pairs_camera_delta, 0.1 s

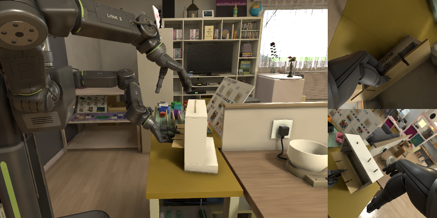R 28 -64 628, 2 96 27, 96 -9 25, 81, tips 13 -10 103, 18 89 104, 3 90 105, -11 90 102, -24 88 86. L 58 109 812, 98 3 -18, -2 -97 -26, 0, tips 13 -32 104, 20 -43 106, 6 -44 105, -9 -36 47, -18 -35 42. Base. Camera 1200, -2 -96 -27

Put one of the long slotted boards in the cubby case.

R: position x=+0 y=+1 z=+0 | L: position x=+25 y=+1 z=-4 rotation rx=+0.0 ry=+0.1 rz=-0.1 thumb thumb_x=+3 thumb_y=-15 thumb_z=-6 index index_x=-1 index_y=+5 index_z=-2 middle middle_x=-1 middle_y=+5 middle_z=-2 ring ring_x=+0 ring_y=+0 ring_z=+0 little little_x=+1 little_y=+0 little_z=+0 | base forward=+0 left=+0 turn_left=+0.0
